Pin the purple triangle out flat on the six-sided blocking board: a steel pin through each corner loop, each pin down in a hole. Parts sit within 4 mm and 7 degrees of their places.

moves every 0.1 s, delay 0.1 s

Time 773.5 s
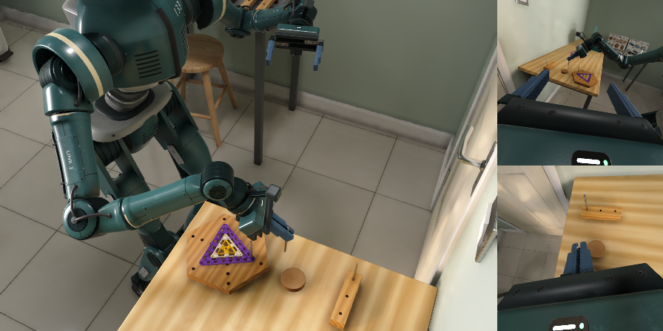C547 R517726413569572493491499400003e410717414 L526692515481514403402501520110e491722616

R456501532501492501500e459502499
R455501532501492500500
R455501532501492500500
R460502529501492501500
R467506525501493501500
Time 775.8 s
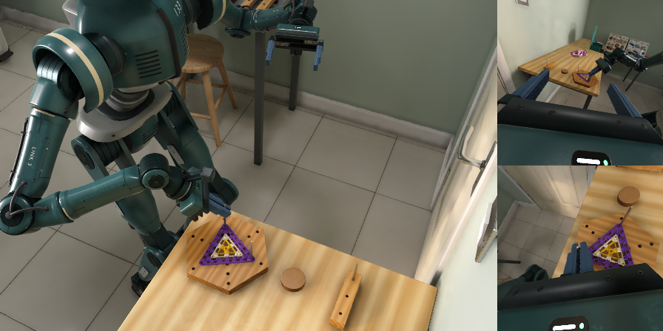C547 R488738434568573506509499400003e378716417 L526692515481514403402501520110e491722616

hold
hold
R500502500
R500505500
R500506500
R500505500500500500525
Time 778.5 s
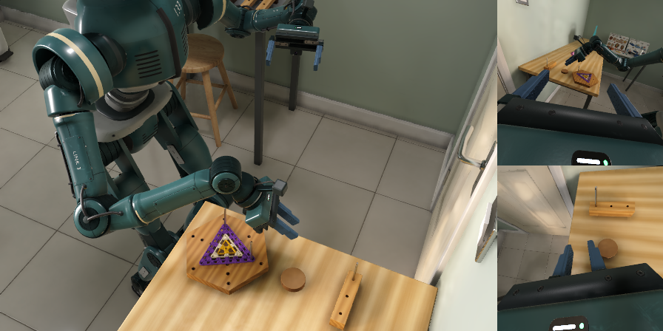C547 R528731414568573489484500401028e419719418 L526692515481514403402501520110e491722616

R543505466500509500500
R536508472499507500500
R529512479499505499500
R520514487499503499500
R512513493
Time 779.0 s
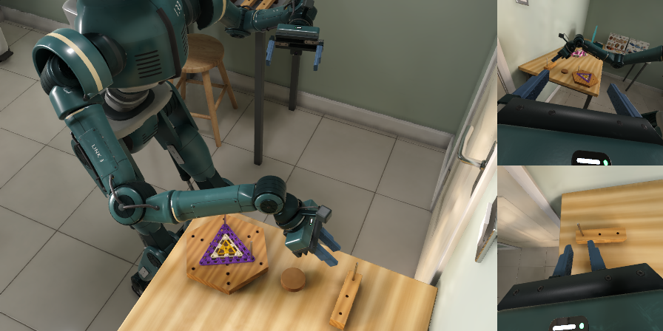C547 R548736400566573480472499404028e440712422 L526692515481514403402501520110e491722616

R505508497
hold
hold
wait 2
R504502498500500500497
R510504496500500500493
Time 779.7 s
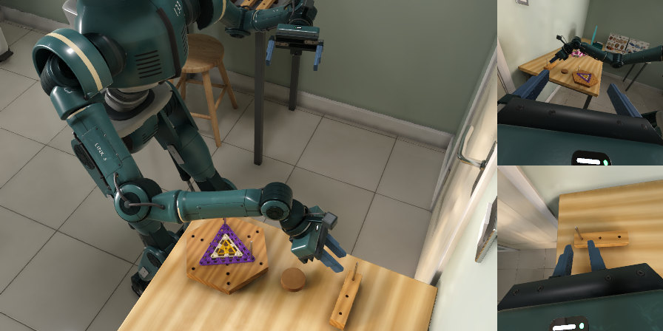C547 R550738399566572480472499404028e441711423 L526692515481514403402501520110e491722616

R518506494
R522507493
R518506494500501500500
R513504496
R506502498
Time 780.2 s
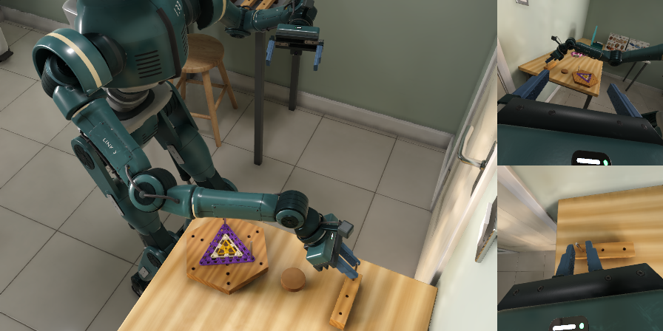C547 R559741396566573480471499404021e451705427 L526692515481514403402501520110e491722616

hold
hold
R500500499500500500479
hold
R500500500
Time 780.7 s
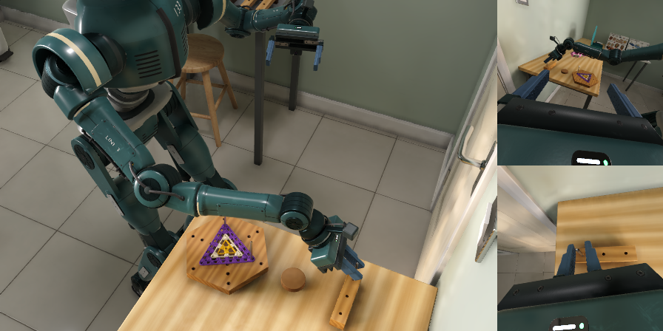C547 R560741396566572480471499404010e451705427 L526692515481514403402501520110e491722616

hold
hold
hold
hold
hold
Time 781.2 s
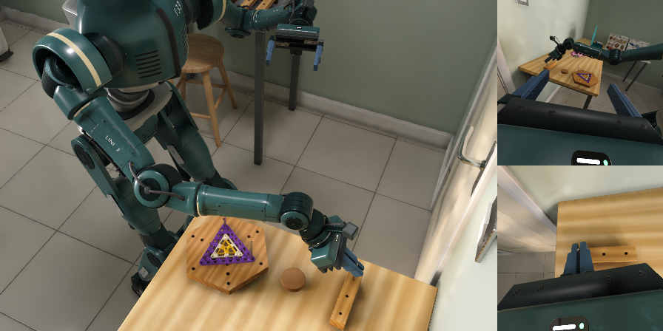C547 R560741396566572480471499404004e451705427 L526692515481514403402501520110e491722616

R500495500
R500488500
R500479500
R499474500
R494473501
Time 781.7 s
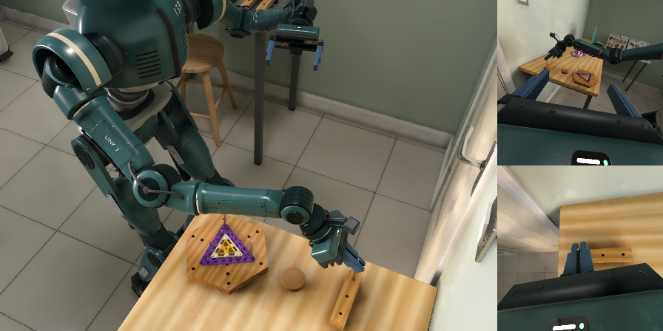C547 R560734396566572480471499404004e451703426 L526692515481514403402501520110e491722616

R486476502e488505492
R471486504500499500500
R459495506500498500500
R449500507500498500500
R446500508501498500500
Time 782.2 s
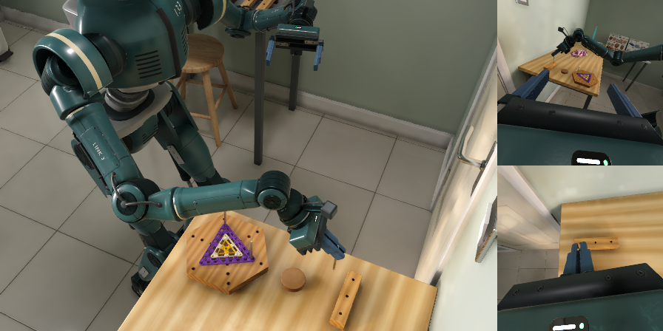C547 R543727398566572480472499404004e435711419 L526692515481514403402501520110e491722616

R444501509501498501500
R445501509501498501500
R445501508501498500500e448510494
R444501508500498500500
R444501508500498501500
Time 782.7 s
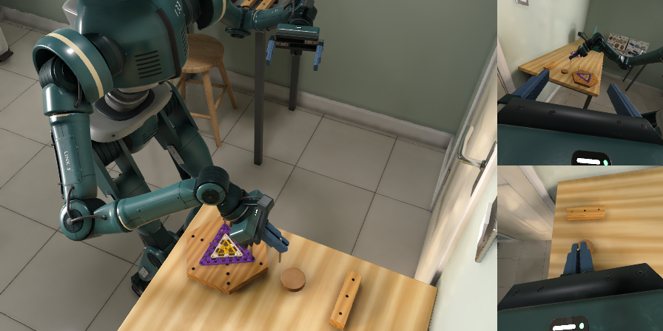C547 R513727402567572482475499403004e407717414 L526692515481514403402501520110e491722616

R444501508501498501500
R443501508501498500500
R445501508501498500500
R449502507
R458505506500499500500
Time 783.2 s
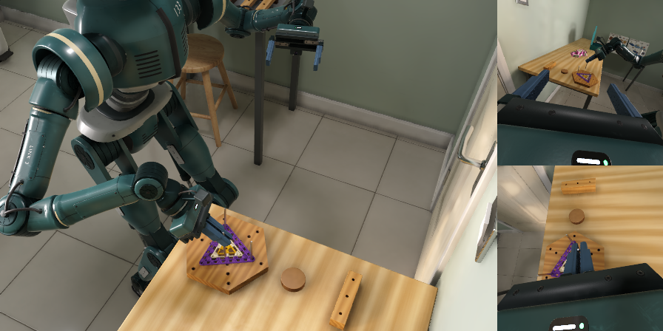C547 R483727406567572485478499402004e374709413 L526692515481514403402501520110e491722616

R473512505500498500500
R485519503
R494518501
R498514500
hold
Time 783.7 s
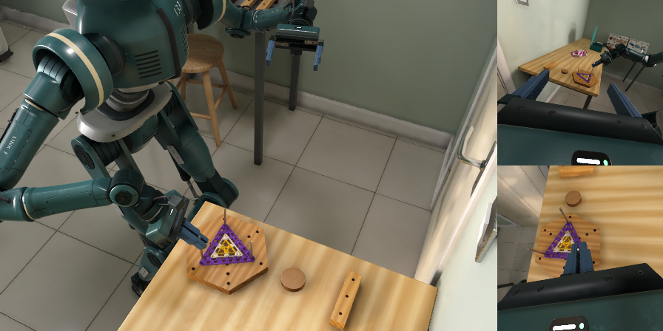C547 R475734408568572486480499402004e364705416 L526692515481514403402501520110e491722616

R500503500
hold
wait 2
R500501499
R500503499
R500505499
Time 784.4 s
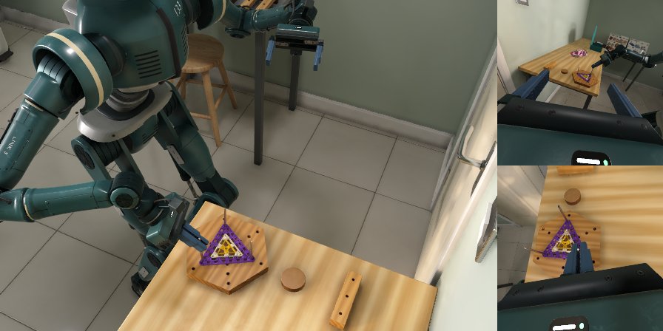C547 R475735408568572486480499402004e364705416 L526692515481514403402501520110e491722616

R500506500
R500505500
R500504500
hold
hold
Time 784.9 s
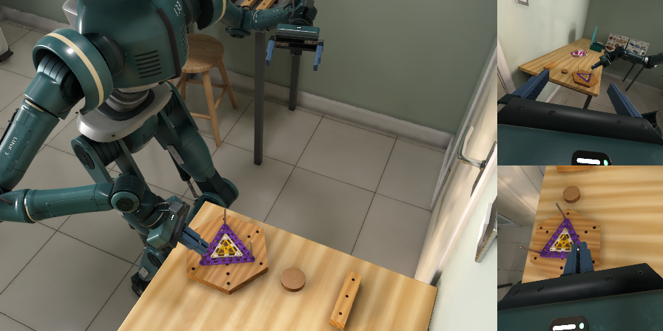C547 R475738408568572486480499402004e363706417 L526692515481514403402501520110e491722616

hold
R499503500
R499505500
R500506500
R500506500500500500524
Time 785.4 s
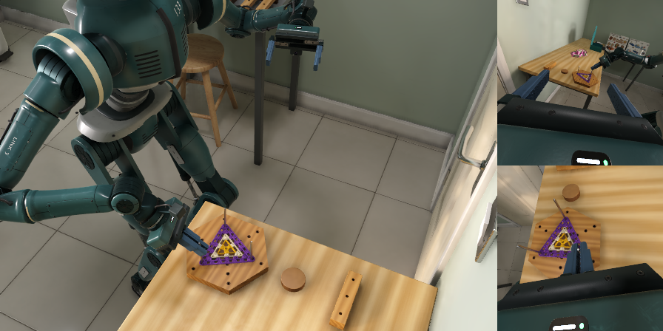C547 R475739408568572486480499402004e363707418 L526692515481514403402501520110e491722616

hold
R500501500
hold
hold
R500497500
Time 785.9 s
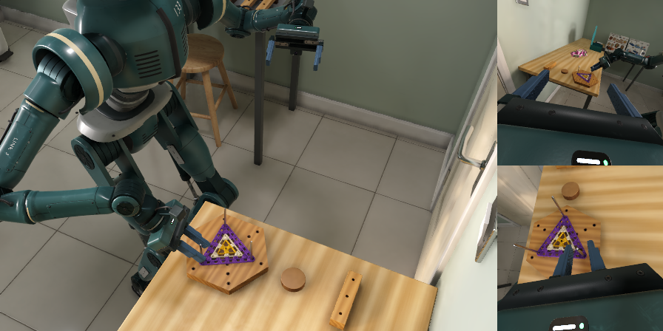C547 R475741407568572486480499402028e363707418 L526692515481514403402501520110e491722616

R500493500
R500487500
R499481500
R496474498500501501500
R491470497
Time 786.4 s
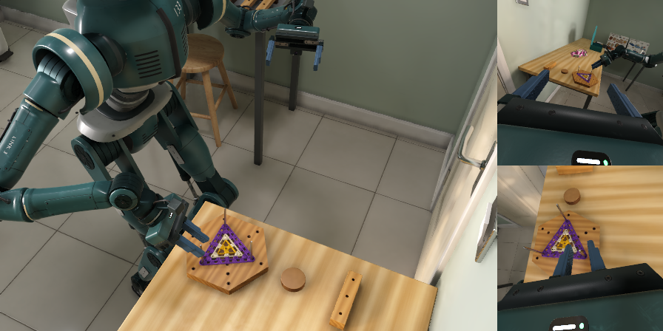C547 R474732407567572485480499402028e363703416 L526692515481514403402501520110e491722616

R483477495500502500500e483479499
R477486492500502500503e477484508
R478491482500503500500
R482492471500504500516
R489493460500506500500
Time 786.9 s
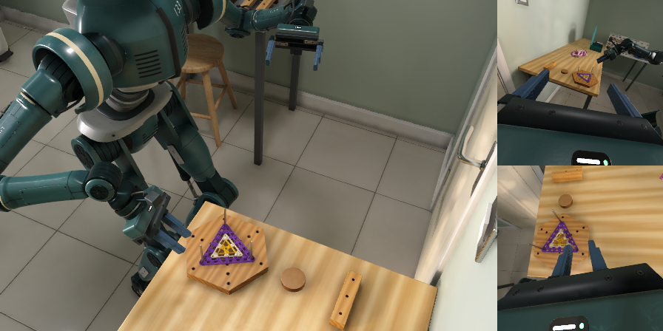C547 R465724401567572483476499403035e355696417 L526692515481514403402501520110e491722616

R494492454500506500517
R498491456500505500500
R499492462500505500504
R500495474
R500498484499502500500
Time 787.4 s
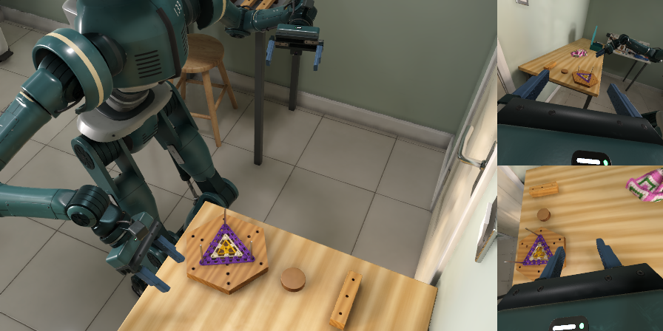C547 R463720379565572477467500406060e356692414 L526692515481514403402501520110e491722616

R500499492e502493496
R500499497500501500500
hold
R500500500
hold
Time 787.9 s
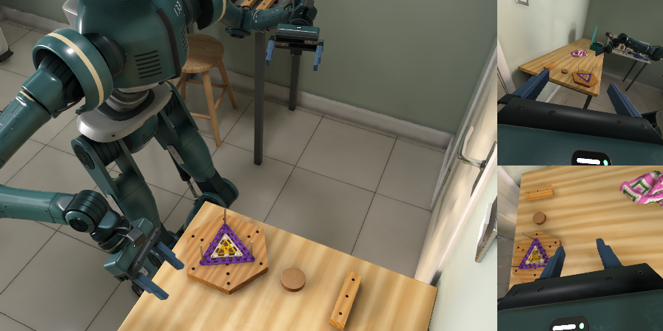C547 R463719377565572476465500406060e356690413 L526692515481514403402501520110e491722616

hold
hold
hold
hold
hold
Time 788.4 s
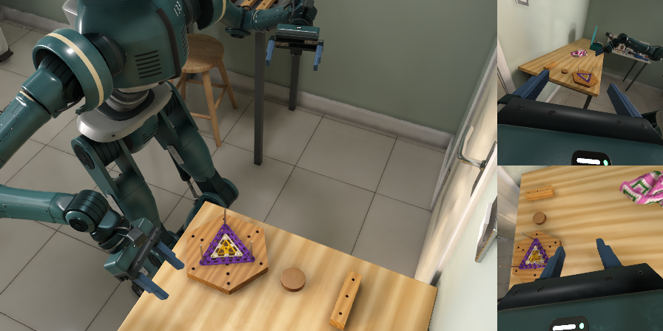C547 R463719377565572476465499406060e356690413 L526692515481514403402501520110e491722616

done
